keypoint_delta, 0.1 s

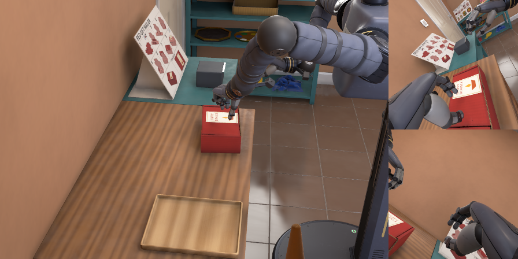R 216 802 1765, -84 53 -11, -53 -85 -7, 22, tips 15 28 124, 24 66 125, 6 66 126, -10 40 66, -21 40 59. L 114 817 1497, -7 98 20, 29 22 -93, 36, tips 15 -21 125, 24 -73 125, 6 -73 126, -10 -40 66, -22 -39 60. Base. Camera 1763, 0 51 86, 100 0 0

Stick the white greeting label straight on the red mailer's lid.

R500500501502504500498497500t500500501i500500500m500500500r500500500l500500500 L510491438485498530474488513t500500500i500500500m500500500r500500500l501500499 B500500500
